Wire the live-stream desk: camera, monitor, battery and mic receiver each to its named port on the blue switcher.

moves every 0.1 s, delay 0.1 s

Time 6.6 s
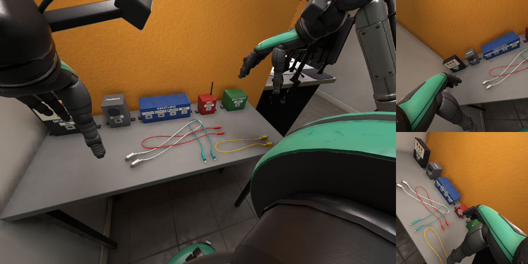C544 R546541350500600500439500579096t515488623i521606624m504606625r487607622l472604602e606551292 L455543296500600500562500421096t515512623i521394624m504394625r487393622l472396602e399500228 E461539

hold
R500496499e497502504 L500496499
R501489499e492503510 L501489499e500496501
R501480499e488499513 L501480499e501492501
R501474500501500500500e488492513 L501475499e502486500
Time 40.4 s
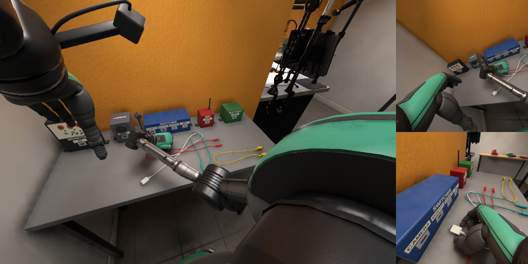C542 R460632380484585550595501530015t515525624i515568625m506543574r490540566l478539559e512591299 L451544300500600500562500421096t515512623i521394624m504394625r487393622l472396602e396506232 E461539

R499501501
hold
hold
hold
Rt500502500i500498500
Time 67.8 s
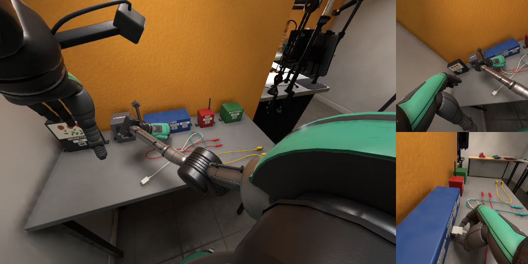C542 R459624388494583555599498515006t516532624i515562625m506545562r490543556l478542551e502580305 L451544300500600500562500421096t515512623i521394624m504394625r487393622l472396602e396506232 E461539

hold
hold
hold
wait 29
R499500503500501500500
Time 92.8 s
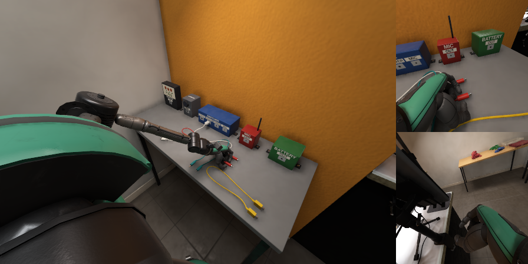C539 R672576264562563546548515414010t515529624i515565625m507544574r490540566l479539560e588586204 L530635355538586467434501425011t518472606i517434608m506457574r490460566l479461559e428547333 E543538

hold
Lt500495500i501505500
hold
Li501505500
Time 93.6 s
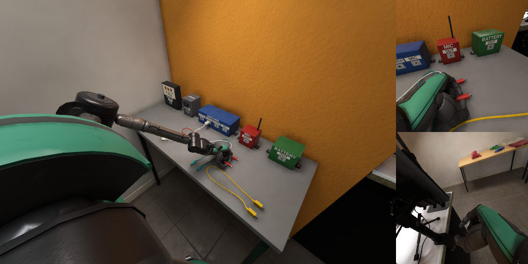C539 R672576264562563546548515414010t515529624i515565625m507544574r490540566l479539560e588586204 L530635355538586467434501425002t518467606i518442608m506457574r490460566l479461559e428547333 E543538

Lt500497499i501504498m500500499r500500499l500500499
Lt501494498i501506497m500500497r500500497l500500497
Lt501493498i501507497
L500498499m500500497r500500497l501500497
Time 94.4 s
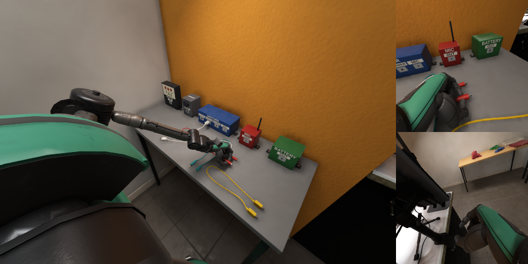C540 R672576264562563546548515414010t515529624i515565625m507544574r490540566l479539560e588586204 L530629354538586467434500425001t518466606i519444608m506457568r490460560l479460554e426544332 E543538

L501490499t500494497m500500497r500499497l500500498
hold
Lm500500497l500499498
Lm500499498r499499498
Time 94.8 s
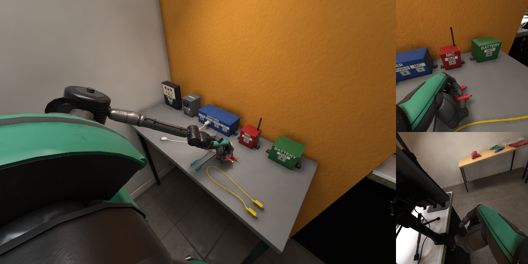C540 R672576264562563546548515414010t515529624i515565625m507544574r490540566l479539560e588586204 L530626354538586467434500425001t517466606i519444608m506457565r490459558l479460552e425543332 E543538

hold
L502499498500497500500t501490495i502510495r500498499l500499500
L506496496500491500500t502485492i503514492
L509493495500487500500i503515491r500499500l500499500
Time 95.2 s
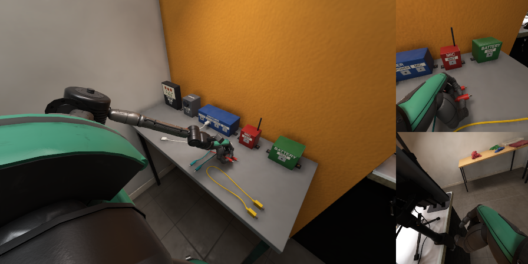C540 R672576264562563546548515414010t515529624i515565625m507544574r490540566l479539560e588586204 L531626353540586468438500421001t517466606i519444608m506456563r490457556l478459552e425544331 E543538

L512490494500483500500t502484491
L514489493500481500500i503515490m500499499
L515490493500480500500r500500499
L515491493500481500500
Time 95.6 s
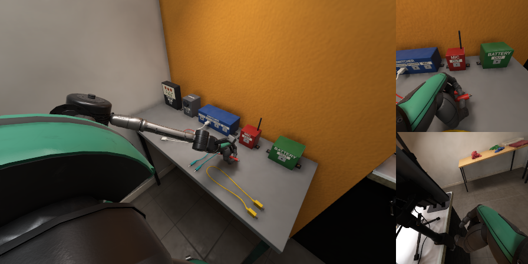C540 R672576264562563546548515414010t515529624i515565625m507544574r490540566l479539560e588586204 L536622351546586478457500410001t518466606i519444608m506455563r490457556l478458551e425547331 E543538

L516493492500481499500
L517494491501481499500
L517496491500481500500
L517498490500481500500
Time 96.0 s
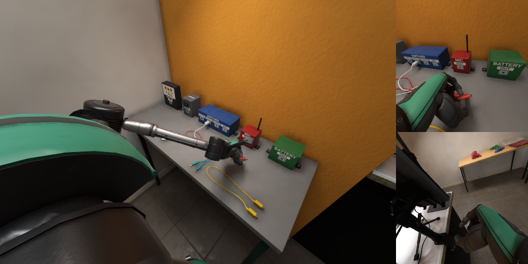C540 R672576264562563546548515414010t515529624i515565625m507544574r490540566l479539560e588586204 L544619348551586493487500401001t518466606i519444608m506455563r490457556l478458551e434554333 E543538

L517499491500480500500e534516505
L518500491500480501500
L518500491500481501500
L518500491500481500500
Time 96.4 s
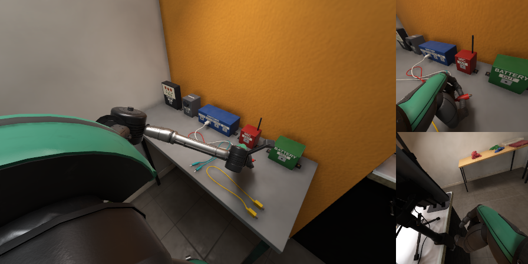C540 R672576264562563546548515414010t515529624i515565625m507544574r490540566l479539560e588586204 L551619345551586507516499401001t518466606i519444608m506455563r490457556l478458551e449561334 E543538

L518500491500481500500
L519500491500481500500
L519502490500481500500
L519503490500481501500e544512488
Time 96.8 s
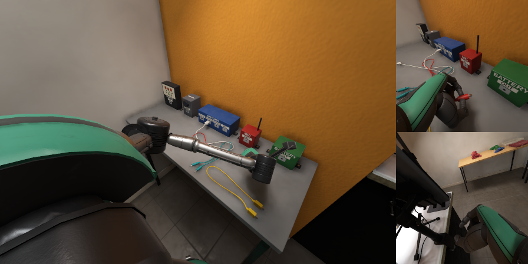C540 R672576264562563546548515414010t515529624i515565625m507544574r490540566l479539560e588585204 L559620341547586521543498410001t518466606i519444608m506455563r490457556l478458551e466569331 E543538

L521504490500481501500e545510485
L522505491501481500500e545510481
L523507490500481500500e544509477
L522507490500482500500
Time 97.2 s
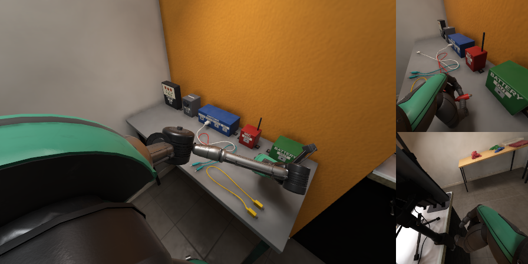C540 R672576264562563546548515414010t515529624i515565625m507544574r490540566l479539560e588585204 L568622338539586533566499425001t518466606i519444608m506455563r490457556l478458551e485573323 E543538

L514504493500488500500
L505502497
hold
hold
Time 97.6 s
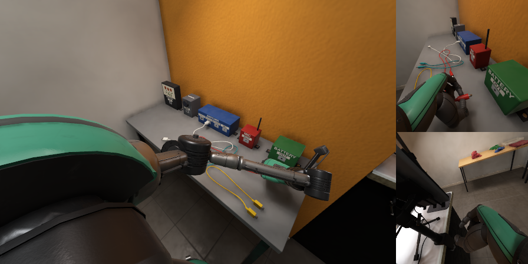C540 R672576264562563546548515414010t515529624i515565625m507544574r490540566l479539560e588586204 L571623336535586537574499433001t518466606i519444608m506455563r490457556l478458551e492574318 E543538

hold
hold
L509502509
L518504518499499501500
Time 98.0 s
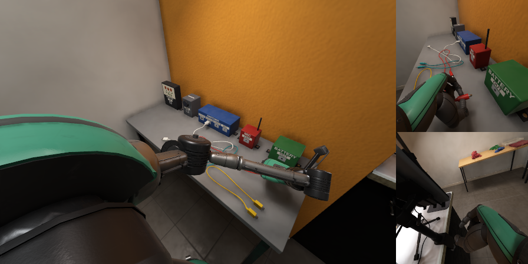C540 R672576264562563546548515414010t515529624i515565625m507544574r490540566l479539560e588586204 L572624338535586536574499432001t518466606i519444608m506455563r490457556l478458551e492574318 E543538

L521505522
L520504520
L516504517500500500500
L512503512
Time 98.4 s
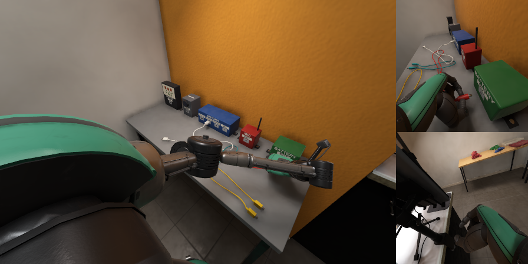C540 R672576264562563546548515414010t515529624i515565625m507544574r490540566l479539560e588586204 L580626346533587536575499433001t518466606i519444608m506455563r490457556l478458551e500571313 E543538

L507502507
hold
hold
hold
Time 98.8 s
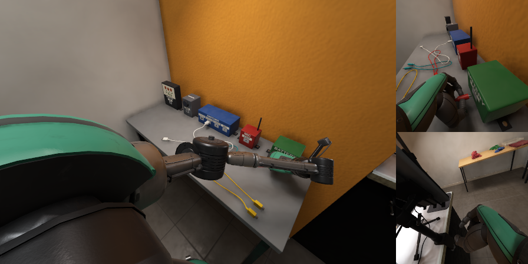C540 R672576264562563546548515414010t515529624i515565625m507544574r490540566l479539560e588586204 L582627347534587536575499433001t518466606i519444608m506455563r490457556l478458551e502571312 E543538

hold
hold
hold
L502499502497499502500
L503499503495498504500
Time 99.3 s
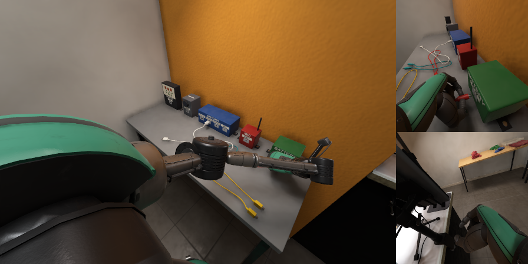C540 R672576264562563546548515414010t515529624i515565625m507544574r490540566l479539560e588586204 L582627347534587536575499433001t518466606i519444608m506455563r490457556l478458551e502571312 E543538

L503499503
L503500502
L502500503500500501500
L502499503
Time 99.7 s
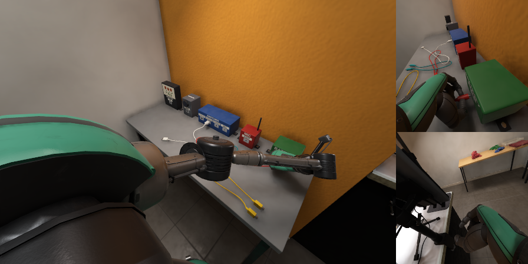C540 R672576264562563546548515414010t515529624i515565625m507544574r490540566l479539560e588586204 L584627349530590532576499435001t518466606i519444608m506455563r490457556l478458551e506569310 E543538

Lt503484492l500500499
hold
hold
L502500502500499499500t503482490i503518488
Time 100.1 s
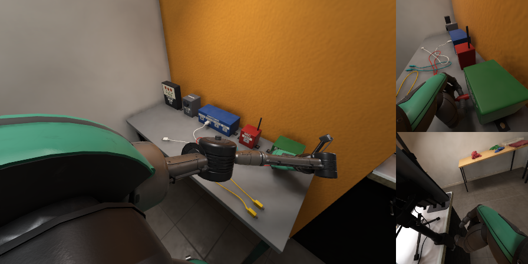C540 R672576264562563546548515414010t515529624i515565625m507544574r490540566l479539560e588586204 L584627349529590532576499435001t518465606i519444608m506455563r490457556l478458551e507568310 E543538

L504500503500498499500i503518487
L505500504500498500500e510491494
L506499504500498500500i504518487e511490494
L506499505500498500500e511491493
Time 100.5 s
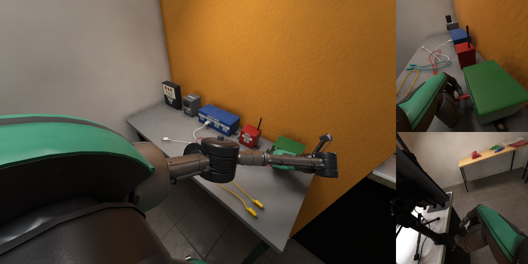C539 R672576264562563546548515414010t515529624i515565625m507544574r490540566l479539560e588586204 L585627350529590533577499436001t517465606i519444608m506455563r490457556l478458550e509567308 E543538

L506500505500498500500e511492493
L505499504
hold
hold
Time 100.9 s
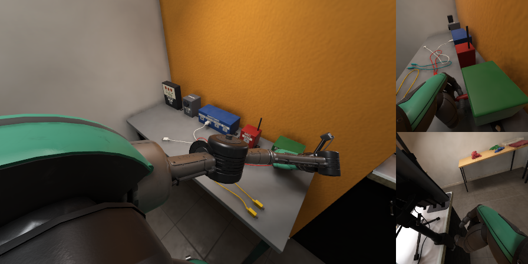C539 R672576265562563546548515414010t515529624i515565625m507544574r490540566l479539560e588586204 L586627351528590534579499439001t516465606i518444608m506455563r490457556l478458550e512564307 E543538

hold
L501499501t505484491i504517488
L499500499t505487494i503514491
L499500499t505489495i503512492
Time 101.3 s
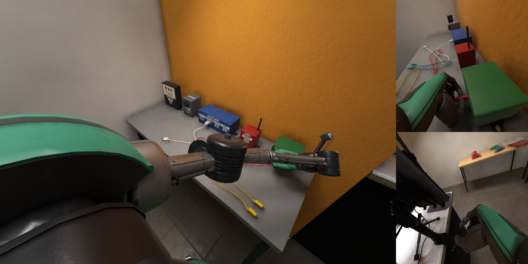C540 R672576264562563546548515414010t515529624i515565625m507544574r490540566l479539560e588586204 L586627350528590534579499438001t517465606i519444608m506455562r490457556l478458550e511565307 E543538

L499499499t503491496i502511494
Lt503492496i502509494
Lt503492497i502508495
Lt503493497
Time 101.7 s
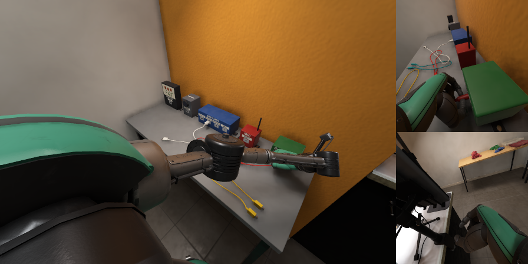C540 R672576264562563546548515414010t515529624i515565625m507544574r490540566l479539560e588586204 L585627350528590534579499438002t518466607i519444608m506455562r490457556l478458550e510565308 E543538

Lt502493497
Lt501496499i500504498
Lt499500500i499500500
Lt500501500i500499500
Lt500502500i500498500
Lt500502499i500498499
Lt500503500i499498499
Lt500505500i499493500m500501504r500500503l501501503
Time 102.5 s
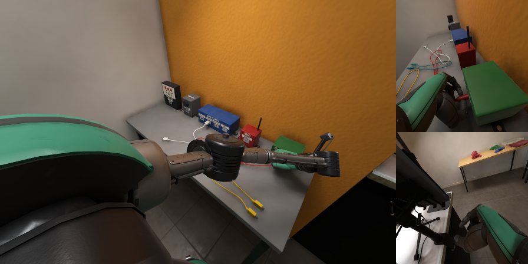C540 R672576264562563546548515414010t515529624i515565625m507544574r490540566l479539560e588586204 L585627350528590534579499438006t518469607i518441608m506455562r490457556l478458550e510565308 E543538

L499500500t500502500i499494500m500502507r500501503l500501503
Lm500502507r500502507l501502506
Lm500500506r500501504l500501503
L499496499m500500505r500501503
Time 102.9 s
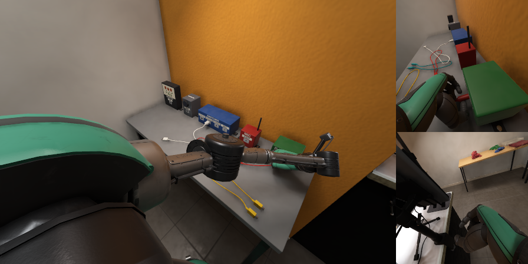C540 R672576264562563546548515414010t515529624i515565625m507544574r490540566l479539560e588586204 L585627350528590534579499438010t518471607i517435608m506457570r490459562l478460556e510565308 E543538

L497488496r500500502l500500502
L491484491m500500502
L483484483r500500502
L477486477r500500502l500500502
